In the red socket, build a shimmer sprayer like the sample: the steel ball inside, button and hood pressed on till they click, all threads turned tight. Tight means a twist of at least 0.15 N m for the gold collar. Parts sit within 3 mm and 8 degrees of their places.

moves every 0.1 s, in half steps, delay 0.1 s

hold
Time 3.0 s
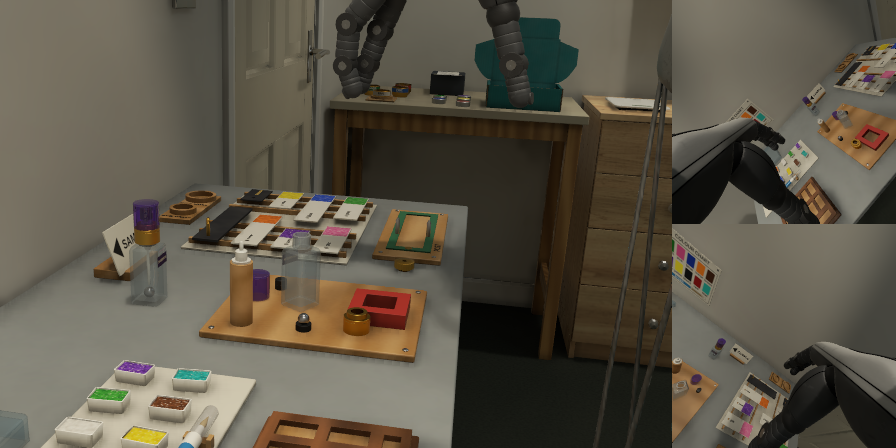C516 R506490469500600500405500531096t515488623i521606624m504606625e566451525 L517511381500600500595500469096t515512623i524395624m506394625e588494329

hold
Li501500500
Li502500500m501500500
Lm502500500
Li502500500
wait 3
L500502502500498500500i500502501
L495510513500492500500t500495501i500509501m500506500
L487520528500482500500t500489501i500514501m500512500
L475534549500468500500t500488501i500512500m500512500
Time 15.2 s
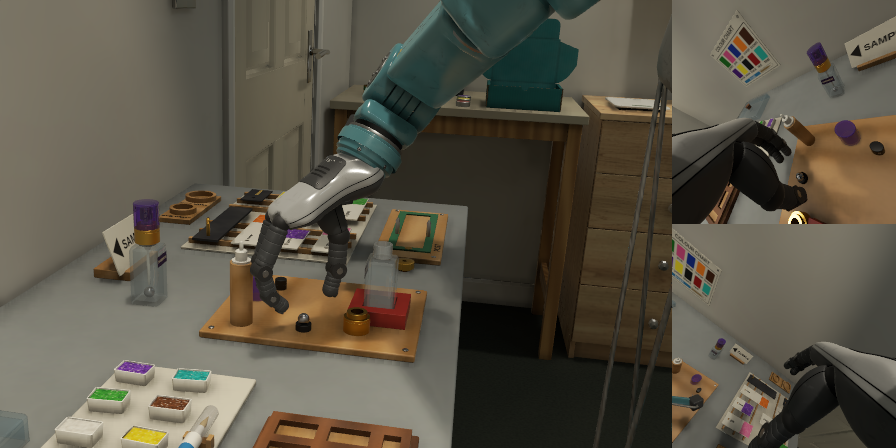C516 R506490469500600500405500531096t515488623i521606624m504606625e566451525 L493567419500600500583500556047t515484625i524423626m506422626e537484373

L502524500
L502530499i500506500m500506500
L500526498t500494500i500506500m500506500
L500516500t500499500i500501500m500501500
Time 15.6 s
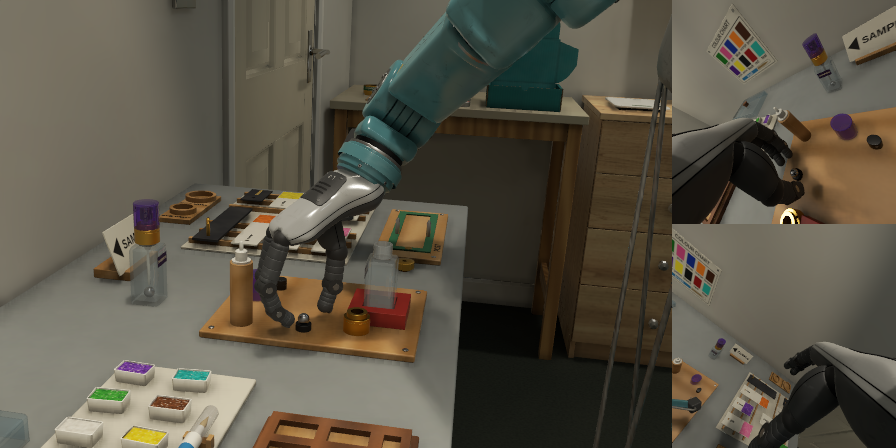C516 R506490469500600500405500531096t515488623i521606624m504606625e566451525 L493572419500600500583500556033t515477625i524428626m506429626e538486375

L500508500t500494499i500503500m500504499
L500504500t500499500i500502500m500502500
Lt500494498i500504499m500504498
Lt500501500i500502500m500501500
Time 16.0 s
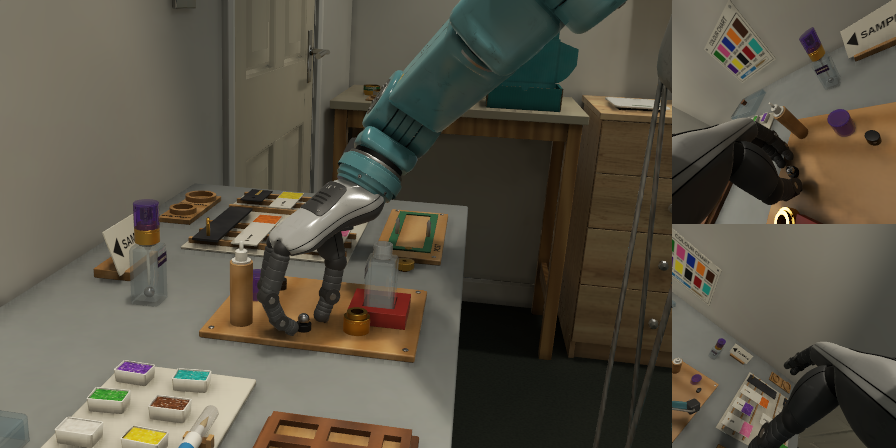C516 R506490469500600500405500531096t515488623i521606624m504606625e566451525 L493573419500600500583500556023t516471624i524433625m506434625e539487376

hold
Lm500499501
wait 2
Lt500495500i500506500m500505500
L500500500500502500500
Li500506500m500505500
Lt500496500i500506500m500505500
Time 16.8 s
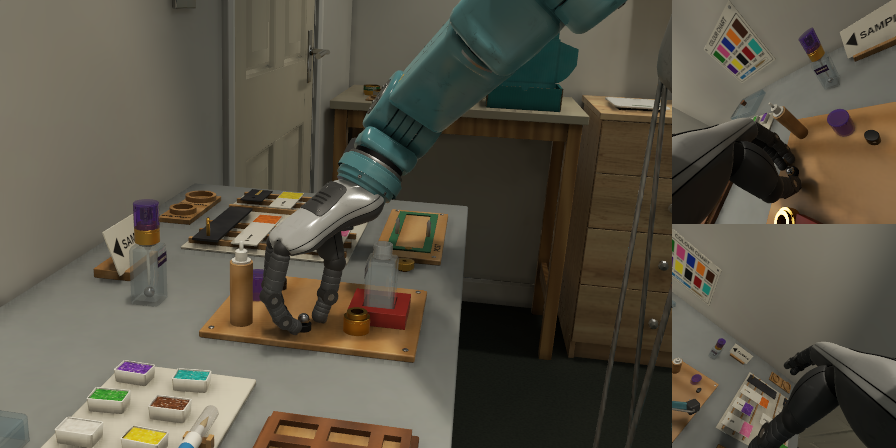C516 R506490469500600500405500531096t515488623i521606624m504606625e566451525 L493573419500600500583500556016t515469624i524438626m506437625e539487376

Lt500496500i500506500m500505500
Li500506500m500505500
Lt500496500i500503500m500506500
Lt499496500i499501499m500505500
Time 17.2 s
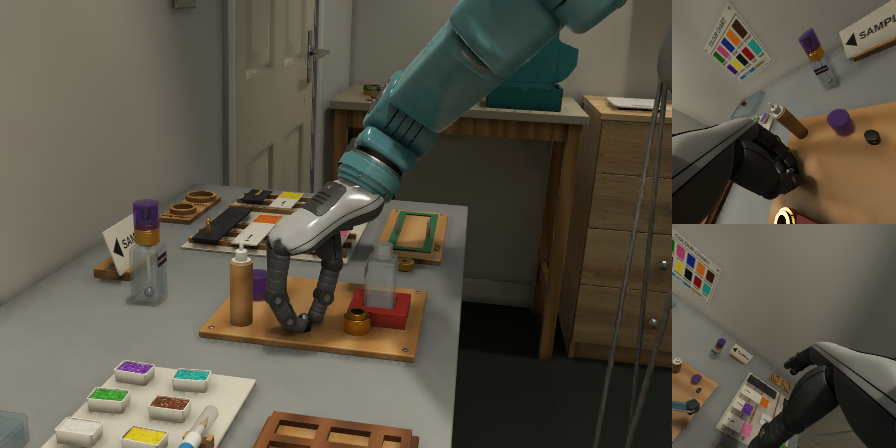C516 R506490469500600500405500531096t515488623i521606624m504606625e566451525 L493573419500600500583500556007t516466624i524443626m506443626e539487376

Lt500499500i499503499m500501499
Lt500497498i499505498m500501498
hold
Lt500496499i499505499m500503499
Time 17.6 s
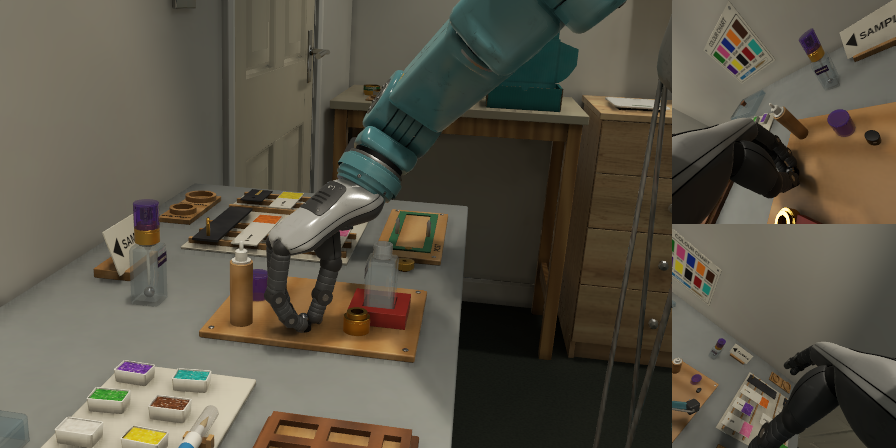C516 R506490469500600500405500531096t515488623i521606624m504606625e566451525 L493573419500600500583500556005t515465624i524445625m506444625e539487376

hold
L502500500
L502492500
L502482500
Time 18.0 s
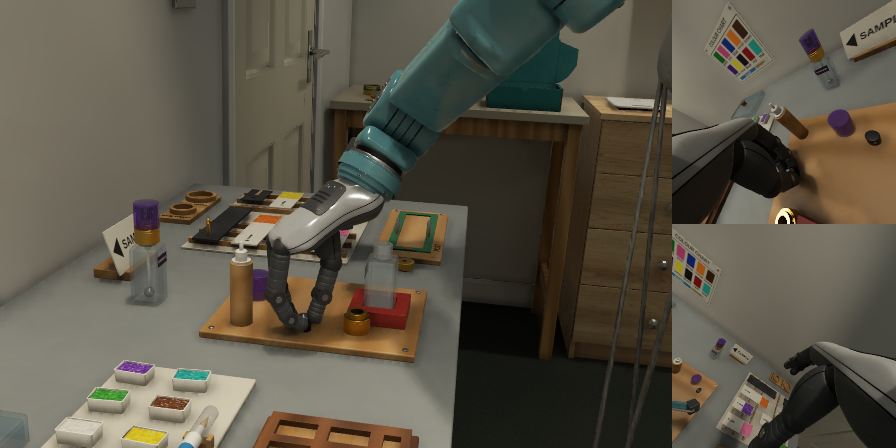C516 R506490469500600500405500531096t515488623i521606624m504606625e566451525 L493573419500600500583500556005t515464624i524445626m506444626e539487375

L505460503500504500500e482484475
L511442507500510500500e476476465
L526436513500520500500
L540442521500530500500
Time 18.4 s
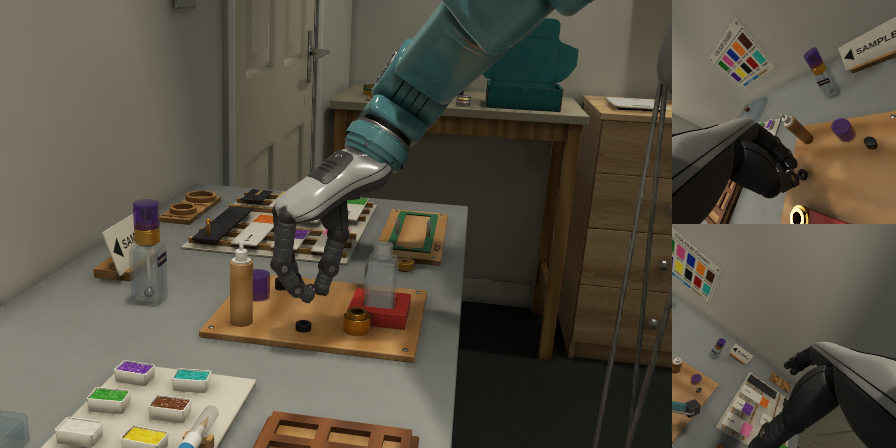C516 R506490469500600500405500531096t515488623i521606624m504606625e566451525 L496562420500600500587500549004t515465624i524446626m506445625e535483369

L547454524500534500500
L547466524500536500500
L547474524500536500500
L546478524500534498500
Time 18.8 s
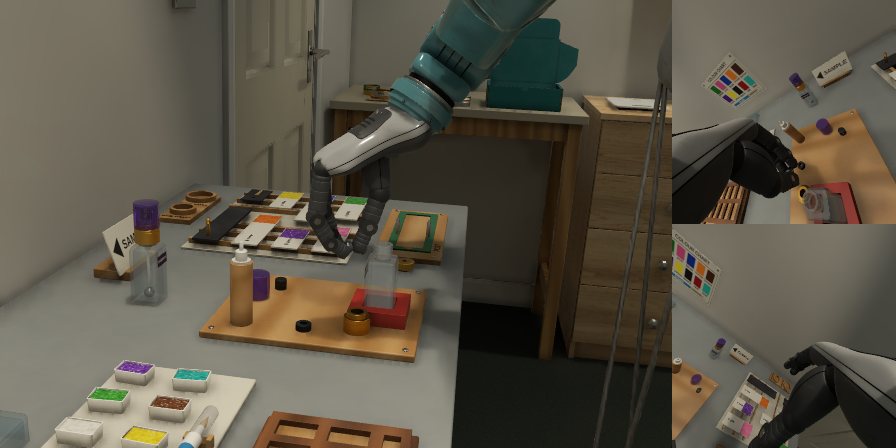C516 R506490469500600500405500531096t515488623i521606624m504606625e566451525 L506554425499600500597501526004t515465624i524446626m506445625e534481363

L542488521500530498500e494490492
L533498517500526500500
L520504511500516500500t502496498i500503499
L509506506
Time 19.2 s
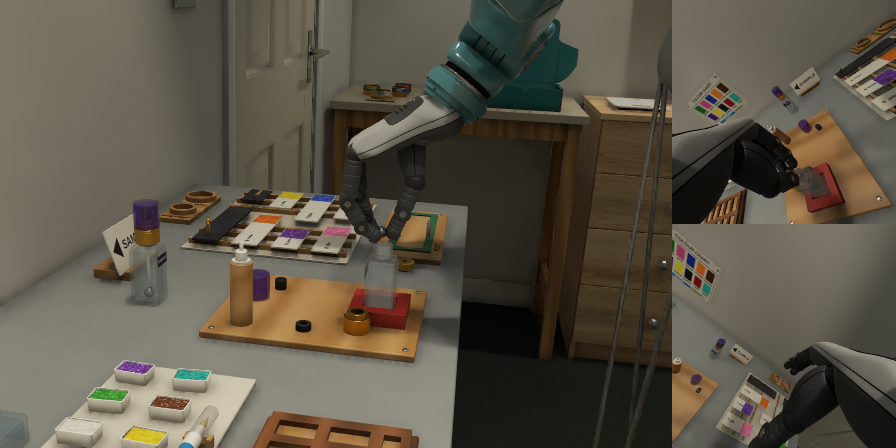C516 R506490469500600500405500531096t515488623i521606624m504606625e566451525 L512553429499600500600501508004t515465624i524446626m506445625e533480362

L503506503
L500504500
hold
hold
